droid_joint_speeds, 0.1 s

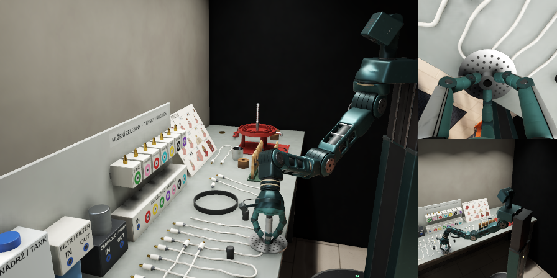R joints -33 53 59 27 -82 140, 555 370 27, 0 0 -100, -22 -98 0, 27, tips 0 -22 152, 19 11 152, -19 11 152. Torso joints 586. Base. Camera 793 1314 637, -5 -96 -29, -100 6 -1

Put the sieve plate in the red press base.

[0.00, 0.04, 0.05, -0.01, -0.08, 0.04, 0.92, 0.000, 0.000, 0.000, 0.000, 0.000, 0.000, 0.000, 0.000, 0.000, 0.000, 0.000, 0.000, 0.00]
